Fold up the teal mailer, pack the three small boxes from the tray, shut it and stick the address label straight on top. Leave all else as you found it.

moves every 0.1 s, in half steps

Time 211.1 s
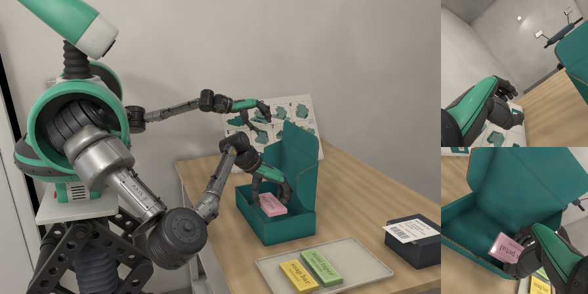C520 R531628484499600499595501531051t515513624i521578625m504579625r487579622l473575609e478599398 L536594566556582511419557485040t515481624i521426625m504426626r488425621l473424609e413591589

R520510616500504500500e532510611
R512506574
R504500528
hold
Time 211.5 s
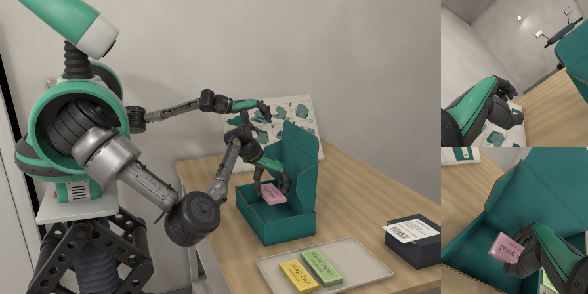C520 R534629501499600499596501529051t515513624i521578625m504579625r487579622l473575609e483600414 L536595566556582510419557485040t515481624i521426625m504426626r488425621l473424609e413591589

R499498496502500499500
Rt499515498m501496500r501497499
hold
R502506501t499519498i500490499m501495500
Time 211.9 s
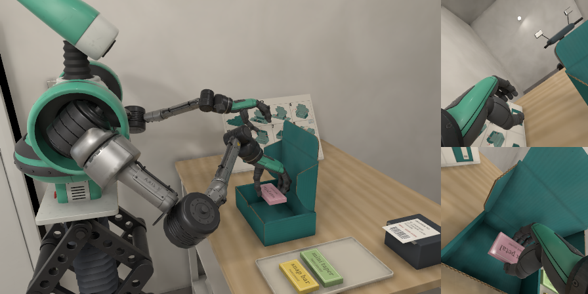C520 R534629500500600500596500529051t515513624i521578625m504579626r488579622l473575609e482600414 L536594566556582511419557485040t515481624i521426625m504426626r488425621l473424609e413591589

R501536502t500529494i500484497m500492498r500496499
R503568505t501532493i500483497m500491498
R503588505t502533492i499481497m500489498l500499500
R504584507t502533492
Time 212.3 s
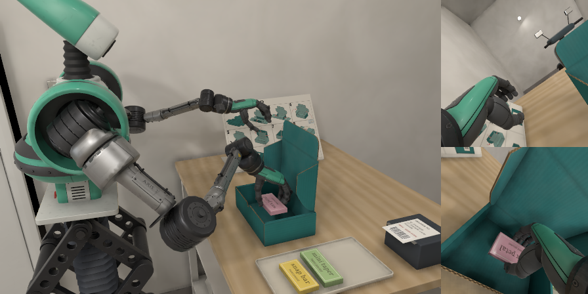C520 R535641501500600500596501529050t515514624i521578625m504579626r488579621l473575609e480603414 L536594566556582511419557485040t515481624i521426625m504426626r488425621l473424609e413591589

R501560504
R501530502l500499500
R500514500
R498512499
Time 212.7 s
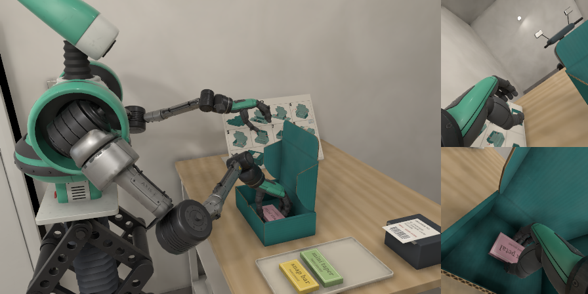C520 R535650502500600500596500529050t515514624i521578626m504579626r487579621l473574609e478605415 L536594566556582510419557485040t515481624i521426625m504426626r488425621l473424609e413591589

hold
R500502500t501525495i500486497m500492498r500497500
Rt500509499i500495499m500497499r500499500
Rt500499500i500501500m500501500r500501500l500501500
Rt500499500i500501500r500502500l500502500
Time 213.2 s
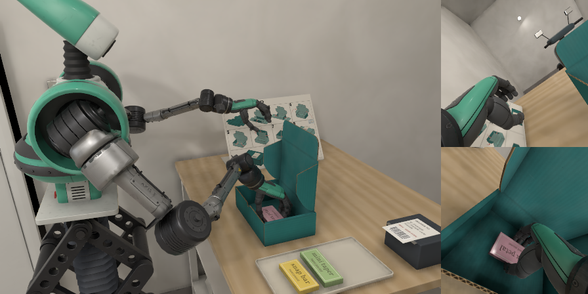C520 R535651502500600500596500529052t515512624i521579625m504579626r487580621l473573609e477605415 L536594566556582510419557485040t515481624i521426625m504426626r488425621l473424609e413591589

Rt500499500i500502500m500502500r500502500l500503500
Rt500499500i500502500m500502500r500503500l500503500
Rt500495500i500505500m500506500r500506500l500507500
R500500500t500494500i500507500m500508500r500506500l501510501
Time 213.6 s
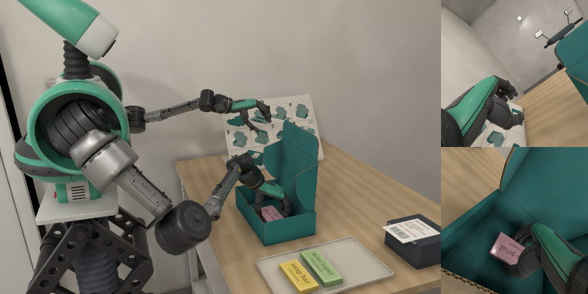C520 R535651502500600500596500529060t515508624i521583625m504584626r487585621l473580609e477605415 L536594566556582510419557485040t515481624i521426625m504426626r488425621l473424609e413591589

Rt500497500i500504500m500508500r500503500
Rm500506499
Rt500501500l499503499
Rm501500500
Rm500496500l499502499
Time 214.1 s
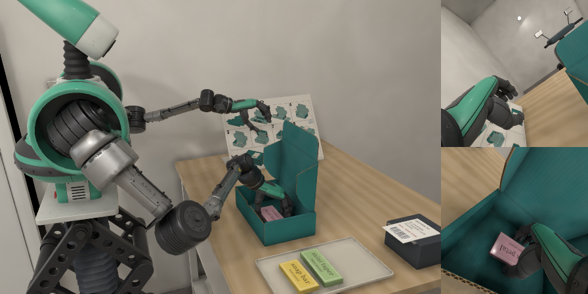C520 R535651502500600500596500529067t515507624i521586625m504591625r487587621l473587610e477605415 L536594566556582510419557485040t515481624i521426625m504426626r488425621l473424609e413591589

hold
Rl500502499
R498490499l500502499
R490448497l500502499e513486491
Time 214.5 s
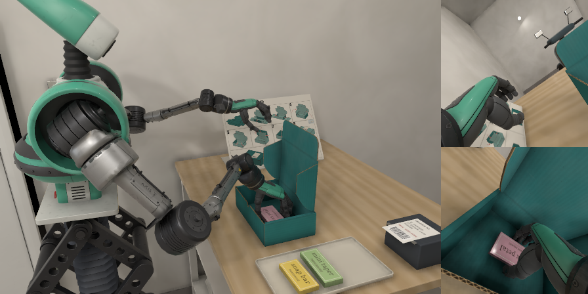C520 R534650502500600500596500529065t515507624i521586625m504587625r487587621l474584610e477605415 L536594566556582510419557485040t515481624i521426625m504426626r488425621l473424609e413591589

R484404491l499502499e521478485
R478384475l499502499e518476474
R476394460e514478467
R484434468
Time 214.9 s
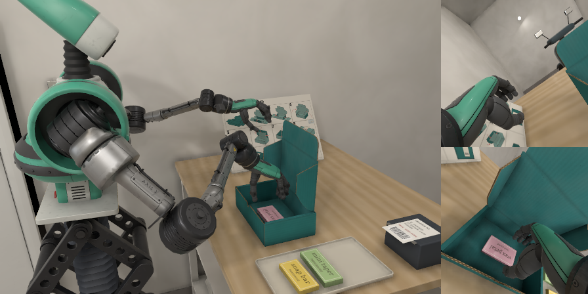C520 R531630497500600500596500529065t515507624i521586625m504587625r487587621l474582611e481601410 L536594566556582510419557485040t515481624i521426625m504426626r488425621l473424609e413591589

R492474477l499504499
R492490448
R486486404
R485486379500502500500l500502499
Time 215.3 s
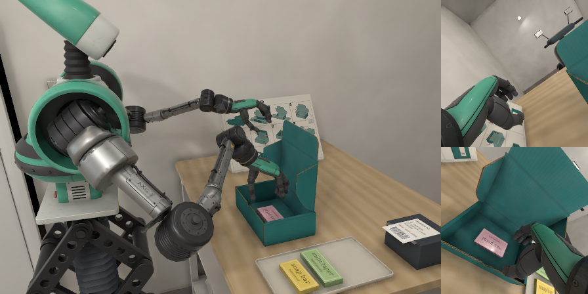C520 R529626486500600500596500529065t515507624i521586625m504587625r487587621l474584611e478599399 L536595567556582510419557485040t515481624i521426625m504426626r488425621l473424609e413591589

R491492372
R517498378l499503499
R546500386498502501500e471444414
R573502400
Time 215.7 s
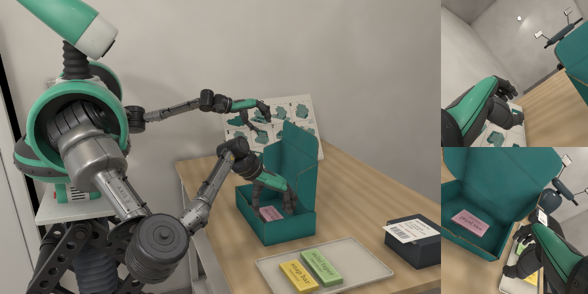C520 R532625461500600500596500528065t515507624i521586625m504587625r487587621l474582611e470590378 L535594566556582510419557485040t515481624i521426625m504426626r488425621l473424609e413591589

R589502409500502500500
R596506415500502500500
R593510417501504498500
R577538431
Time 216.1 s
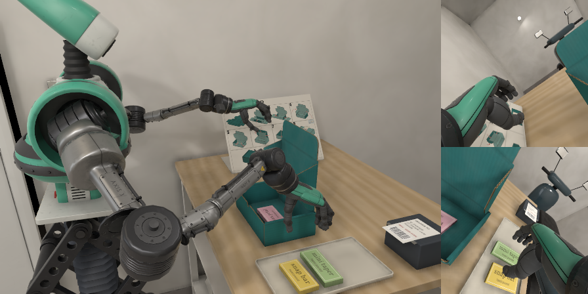C520 R549626445499600500596501527065t515507624i521586625m504587625r487587621l474583611e470584373 L536594566556582510419557485040t515481624i521426625m504426626r488425621l473424609e413591589

R557560448
R529550473500502500500
R509522492
hold
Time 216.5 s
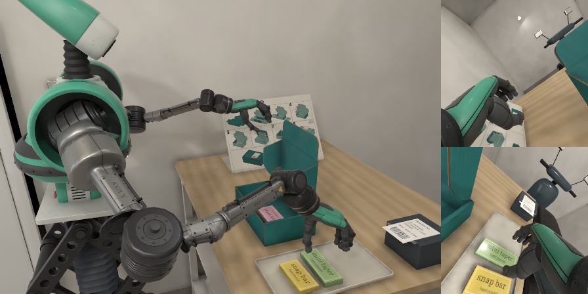C520 R559635436499600501597501525065t515507624i521586625m504587625r487587621l474583611e470586374 L536594566556582511419557485040t515481624i521426625m504426626r488425621l473424609e413591589

hold
hold
hold
R486500540
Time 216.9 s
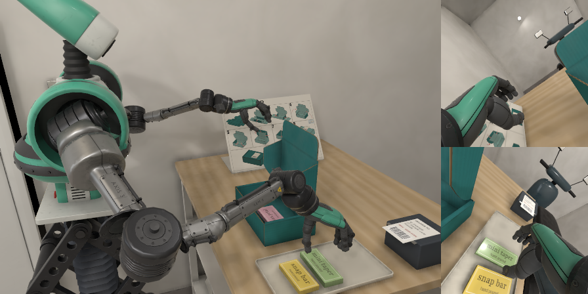C520 R558635436500600500597500525065t515507624i521586625m504587625r487587621l474583611e470586374 L536594566556582510419557485040t515481624i521426625m504426626r488425621l473424609e413591589

R474500574500498500500
R478498562
R491498524
hold
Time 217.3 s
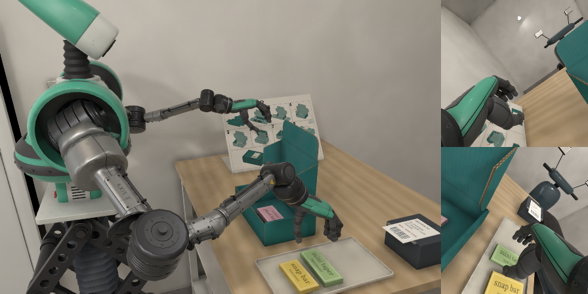C520 R555635446500600500597500526065t515507624i521586625m504587625r487587621l474583611e471590378 L536594566556582510419557485040t515481624i521426625m504426626r488425621l473424609e413591589

R500500500500500500500
hold
hold
R496520507
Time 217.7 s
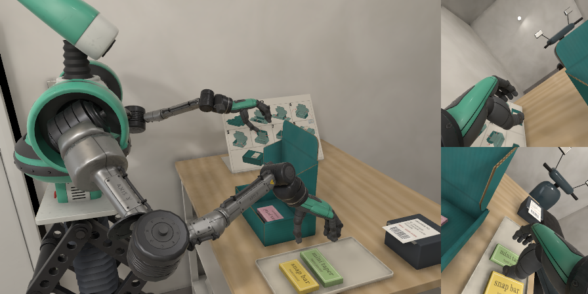C520 R555635446500600500597500526065t515507624i521586625m504587625r487587621l474583611e471590378 L536594566556582511419557485040t515481624i521426625m504426626r488425621l473424609e413591589

R494540513
R492550514
R494546513500498500500
R495538509
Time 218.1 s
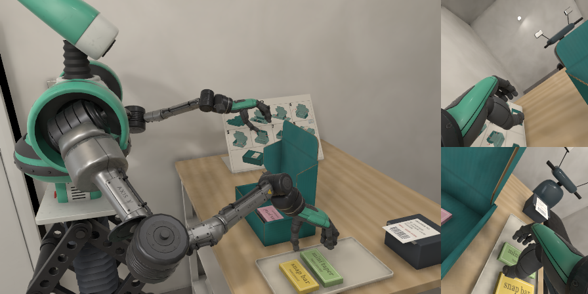C520 R554643449500600500597500526065t515507624i521586625m504587625r487587621l474583611e470593381 L536594566556582511419557485040t515481624i521426625m504426626r488425621l473424609e413591589

R499532502
R500526500
R500524500
R500514500
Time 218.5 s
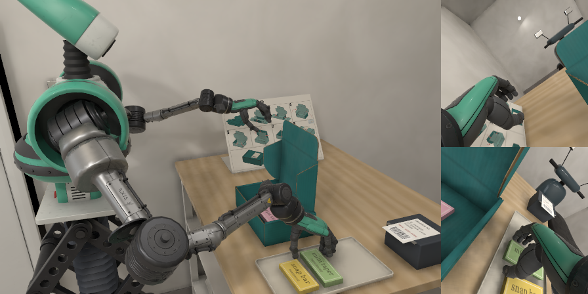C520 R553650450500600500596500527065t515507624i521586625m504587625r487587621l474583611e470595382 L536594566556582511419557485040t515481624i521426625m504426626r488425621l473424609e413591589

hold
hold
Rt500503500i500498500m500497500r500497500l499505498
Rt500508500i500492500m500492500r500491500l499500498
Rt500512500i500488500m500488500r500488500l499496498
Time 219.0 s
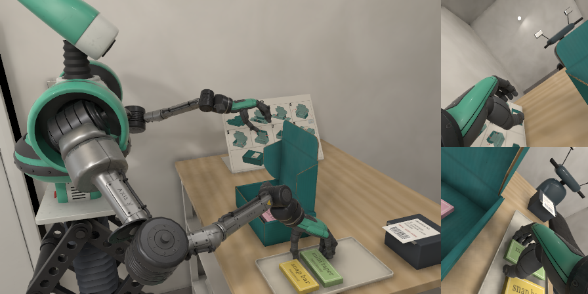C520 R553651450500600500596500527059t515510624i521583626m504584625r487583621l473584611e470595382 L536594566556582510419557485040t515481624i521426625m504426625r488425621l473424609e413591589

Rt500512500i500488500m500488500r500488500
Rt500510500i500495500m500490500r500495500l499492499
Rt500505500m500501500r501500500l500495500
R498500499t501517497i500494499m500500499r500499500
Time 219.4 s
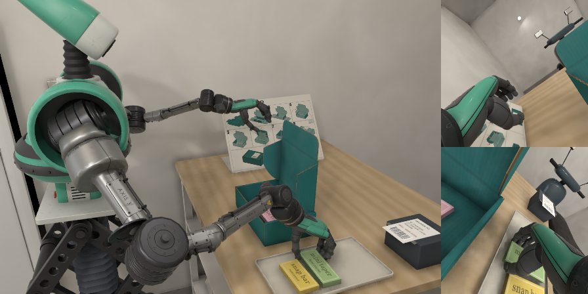C520 R553651450500600500596500527047t515514625i521576626m504576626r487576622l472575609e470595382 L536594566556582510419557485040t515481624i521426625m504426626r488425621l473424609e413591589

Rt502527494i500488497m501496498r500497499
Rt502528493i500486497m501493498
Rt501528493i500482496m500490498l500498500
Rm500490498l500497500
hold
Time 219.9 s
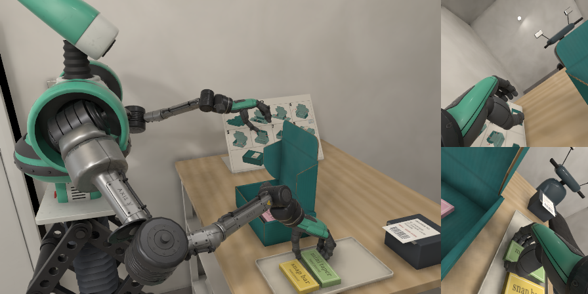C520 R553651450500600500596500527044t516517625i521576625m504577625r487577621l473573609e469595382 L536594566556582510419557485040t515481624i521426625m504426626r488425621l473424609e413591589

hold
R496454499e508480486
R492408500
R482386505
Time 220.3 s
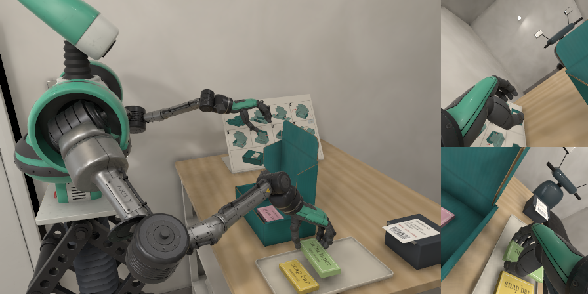C520 R553642449500600500596500527044t516517625i521576625m504576625r487577621l473571609e471592380 L536594566556582510419557485040t515481624i521426625m504426626r488425621l473424609e413591589

R471398512
R476436510
R484472506
R460486522499498502500
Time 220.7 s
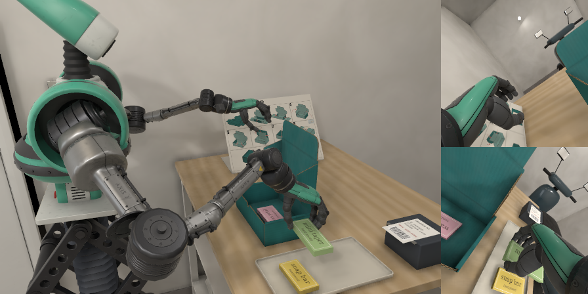C520 R547628451500600500596500527044t516517625i521576625m504576625r487577621l473571609e471588377 L536594566556582510419557485040t515481624i521426625m504426626r488425621l473424609e413591589

R429482544t499528493i499483497r501496500
R414486565
R419498576
R442506591
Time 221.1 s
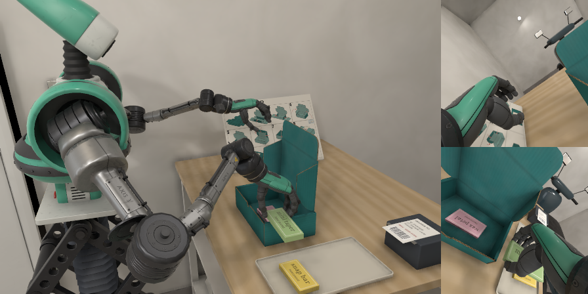C520 R531626465500600500596500527044t515517625i521576626m504576625r488577622l473571609e471592380 L535594566556582511419557485040t515481624i521426625m504426626r488425621l473424609e413591589

R468508603
R490508612500498500500e538534597
R502508613e539524603
R506506614e534516606
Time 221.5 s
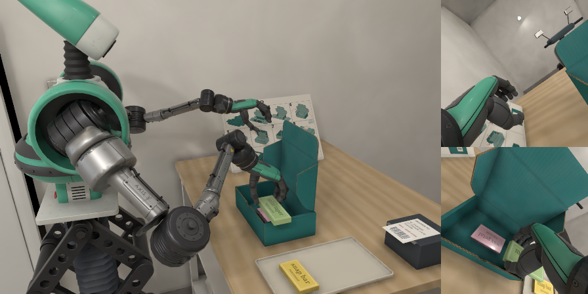C520 R529628488500600500596500528044t515517625i521576626m504576625r488577622l473571609e478600399 L536594566556582511419557485040t515481624i521426625m504426626r488425621l473424609e413591589

R506506614
R507506612
R507508604500498500500
R503504568
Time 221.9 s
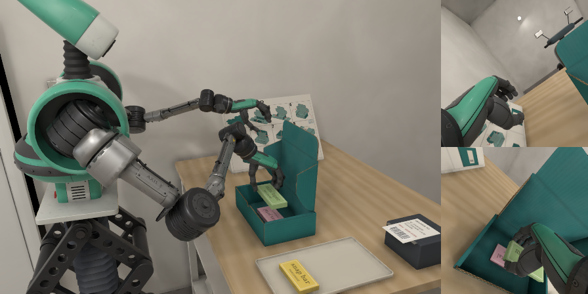C520 R530629510499600499596501529044t515517625i521576626m504576625r488577622l473571609e482601421 L536594566556582511419557485040t515481624i521426625m504426626r488425621l473424609e413591589

R501502525
hold
hold
R501498498
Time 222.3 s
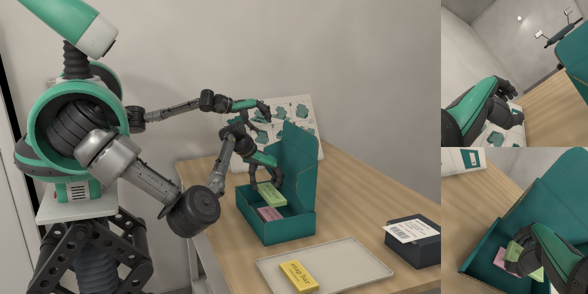C520 R530629511500600499596500529044t515517625i521576626m504576625r488577622l473571609e483601424 L536594566556582511419557485040t515481624i521426625m504426626r488425621l473424609e413591589

hold
R501514502t501531491i500482496m501490497r500495499
R503542505t501532491i500481496
R503566505m500489497
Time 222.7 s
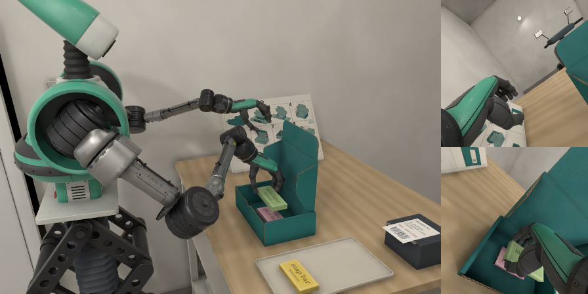C520 R531635512500600499596500529044t515517625i521576626m504576625r487577622l473571609e482601424 L536594566556582510419557485040t515481624i521426625m504426626r488425621l473424609e413591589

R503572505
R503558505e491508502
R501536502
R502518501
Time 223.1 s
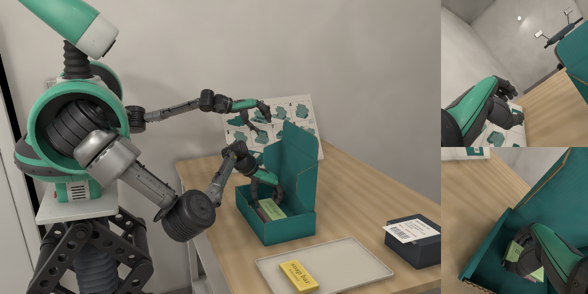C520 R531646513500600500596500529044t515517625i521576626m504576625r487577622l473571609e480604424 L536594566556582511419557485040t515481624i521426625m504426625r488425621l473424609e413591589

R500514500
R500510500
hold
Rt500517497i500491499m500495499r500498500
Rt500501500i500501500m500500501r500500501
Rt500499500m500501500r500501500l500501500
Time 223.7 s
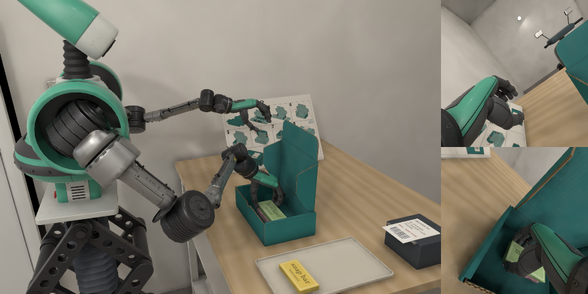C520 R532647513500600500596500529047t515515625i521577626m504577626r487577622l473571609e479604425 L536594566556582510419557485040t515481624i521426625m504426625r488425621l473424609e413591589

Rt500499500i500502500m500502500r500502500l500502500
Rt500499500i500502500m500502500r500502499l500503500
Rt500498500i500503500m500503500r500503500l500504500
Rt500492500i500507500m500507500r500507500l501509500
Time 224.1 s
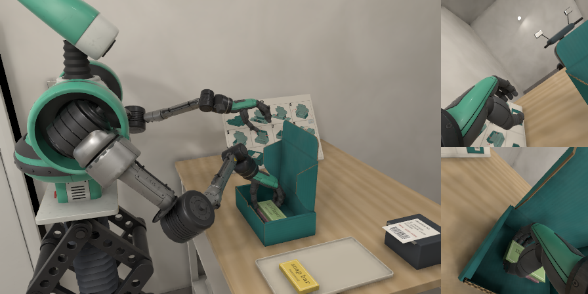C520 R531647513500600500596500529052t515513625i521580626m504580626r487580622l473575609e479604424 L536594566556582510419557485040t515481624i521426625m504426626r488425621l473424609e413591589

Rt500495500i500505500m500505500r500505500l500512500
hold
Rt500501500
hold
hold
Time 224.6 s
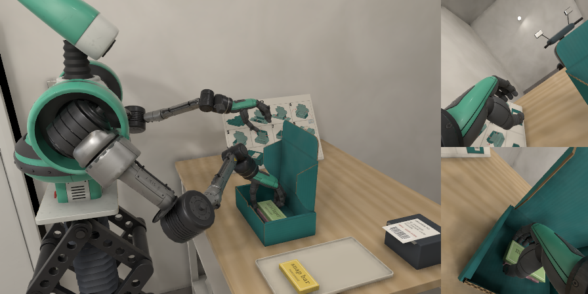C520 R532647513500600500596500529060t515510625i521584626m504584626r487584622l473586609e479604424 L536594566556582510419557485040t515481624i521426625m504426626r488425621l473424609e413591589

R490452497t500498500i500503500m500502500r500503500
R480406490
R478390469
R479408442e513484450
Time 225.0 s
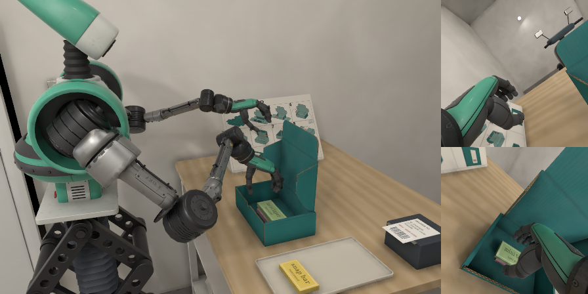C520 R528630509500600500596500529064t515508625i521587626m504586626r487587622l473586609e481602422 L536594566556582510419557485040t515481624i521426625m504426626r488425621l473424609e413591589

R485442410e502488421
R490472391e487492400
R494490379e474490388
R494494377e467482386
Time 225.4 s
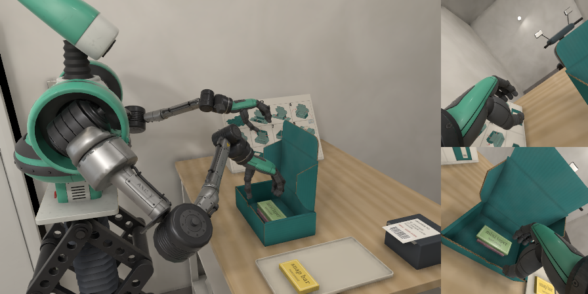C520 R526625486500600500596500529064t515508625i521587626m504586626r487587622l473586609e479600403 L536594566556582510419557485040t515481624i521426625m504426626r488425621l473424609e413591589

R496496378e463472385
R502498380e458460388
R514500381e458448394
R525500385e458436402
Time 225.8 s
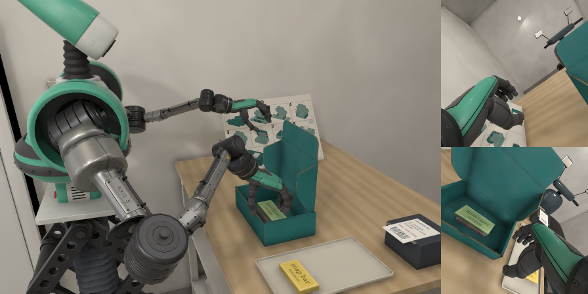C520 R528625462500600500596500529064t515508625i521587626m504586626r487587622l473586609e470592379 L536594566556582510419557485040t515481624i521426625m504426626r488425621l473424609e413591589

R537502388
R545502390
R549506391500500500500
R547512395
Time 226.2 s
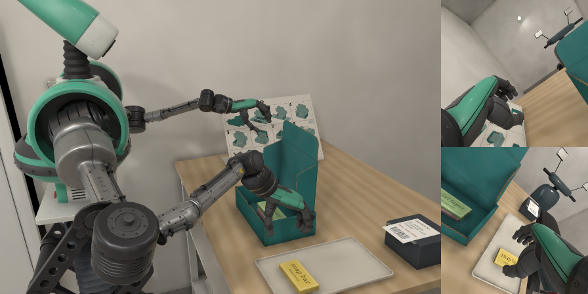C520 R536626441499600500596500529064t515508625i521587626m504586626r487587622l473586609e463578364 L536594566556582510419557485040t515481624i521426625m504426625r488425621l473424609e413591589

R540538414
R529560438
R514550467
R506520487
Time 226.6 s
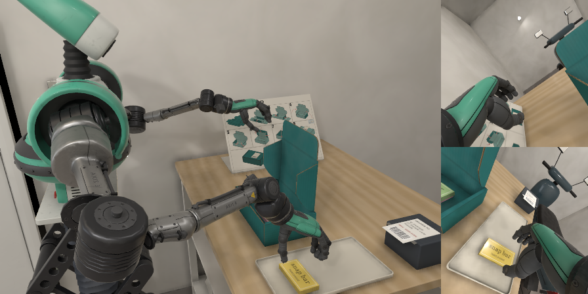C520 R542635428499600500596501529064t515508625i521587626m504586626r487587622l473586609e459573361 L536594566556582510419557485040t515481624i521426625m504426626r488425621l473424609e413591589

hold
hold
hold
hold
R498520508500498500500
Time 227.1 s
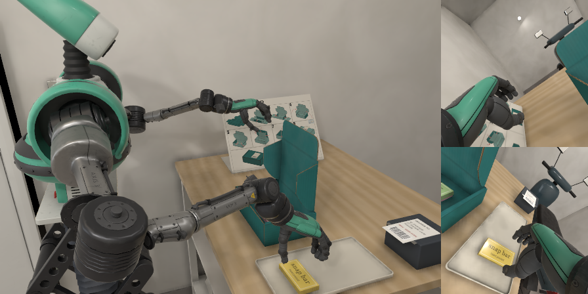C520 R542635427500600500596500529064t515508625i521587626m504586626r487587622l473586609e459573361 L536594566556582510419557485040t515481624i521426625m504426626r488425621l473424609e413591589

R494540515500496500500
R493552517500496500500
R494550515
R497540510500498500500
